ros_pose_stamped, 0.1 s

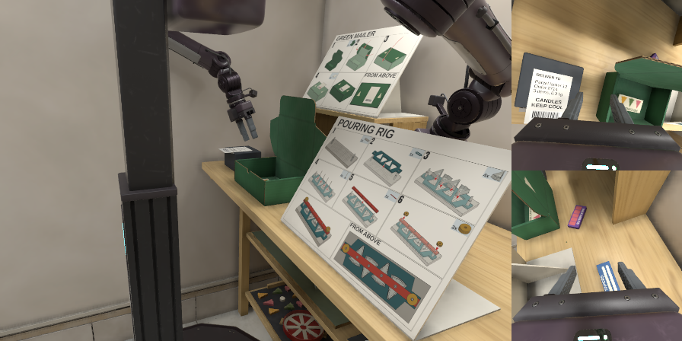R 466 -229 149, 10 59 -80, 97 -24 -6, 78. L 292 336 141, 30 -26 -92, 15 -94 31, 50. Base. Camera -178 -745 357, 40 87 -28, 91 -41 3
right_pose: {position: {x: 0.4663, y: -0.2294, z: 0.1490}, orientation: {x: -0.753, y: -0.576, z: -0.231, w: 0.216}}
right_gripper: {position: 0.0778}
left_pose: {position: {x: 0.2916, y: 0.3357, z: 0.1411}, orientation: {x: 0.975, y: 0.096, z: 0.139, w: 0.148}}
left_gripper: {position: 0.0503}
base: {forward: 0.0000, left: 0.0000, turn_left: 0.000}

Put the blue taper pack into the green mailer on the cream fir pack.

right_pose: {position: {x: 0.4742, y: -0.2531, z: 0.0982}, orientation: {x: -0.753, y: -0.596, z: -0.211, w: 0.183}}
left_pose: {position: {x: 0.2918, y: 0.3355, z: 0.1412}, orientation: {x: 0.974, y: 0.096, z: 0.139, w: 0.148}}
